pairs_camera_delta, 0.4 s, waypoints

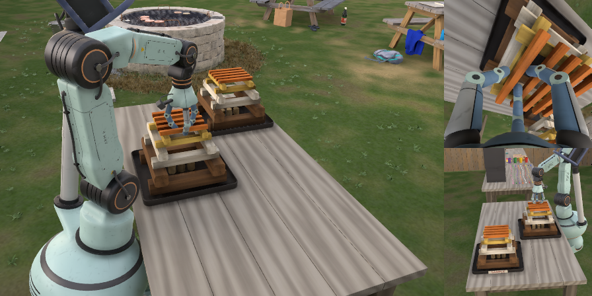R -126 -68 1162, -3 83 56, -33 -54 77, 33, tips 0 -25 147, 22 12 147, -22 12 147. Base. Camera 763, 2 -86 -52

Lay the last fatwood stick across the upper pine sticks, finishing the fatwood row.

position x=+1 y=-9 z=-6 grip=+7 thumb thumb_x=+0 thumb_y=-5 thumb_z=+0 index index_x=+4 index_y=+3 index_z=+0 middle middle_x=-4 middle_y=+3 middle_z=+0 | base forward=+0 left=+0 turn_left=+0.0
